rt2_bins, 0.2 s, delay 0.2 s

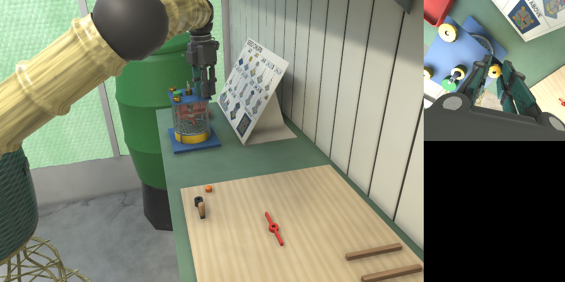R 742 80 194, 1 0 -100, 33 -94 0, 22. Base. Camera 445 -900 555, 26 84 -47, 94 -33 -6

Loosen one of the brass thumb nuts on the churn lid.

0 128 128 128 128 128 208 224 128 128 128
